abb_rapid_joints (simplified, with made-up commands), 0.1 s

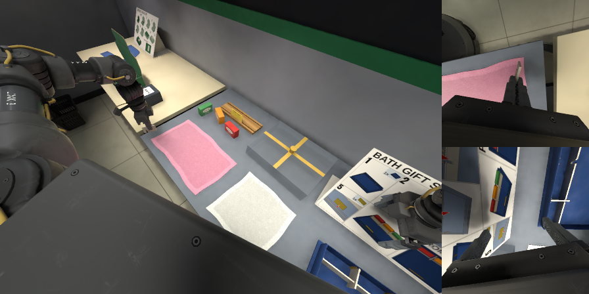R joints 105 58 -119 126 -72 -3 65, 403 -375 164, 0 0 -100, -100 0 0, 110. L joints 98 69 -120 87 -67 4 -120, 452 574 114, 0 0 -100, 75 66 0, 3. Torso joints 796. Base. Head 25 54. Camera 120 31 682, 53 25 -81, 42 -91 0
T_ROB_R: MoveAbsJ [104.7,58.2,-118.9,126.2,-72.1,-3.2,65.5], v10, fine, tool0;
T_ROB_R: g_MoveTo 110.0;
T_ROB_L: MoveAbsJ [97.6,68.6,-119.8,87.2,-67.4,3.8,-120.2], v10, fine, tool0;
T_ROB_L: g_MoveTo 3.0;
Set_torso [796.5];
Set_base [0.0,0.0,0.0];
Set_head [25.0,54.2];

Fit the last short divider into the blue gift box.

T_ROB_R: MoveAbsJ [104.7,58.3,-118.9,126.3,-72.1,-3.2,65.5], v60, fine, tool0;
T_ROB_L: MoveAbsJ [97.7,68.8,-119.8,87.4,-67.4,3.8,-120.2], v80, fine, tool0;
T_ROB_L: g_MoveTo 0.0;
Set_base [-13.8,0.0,0.1];
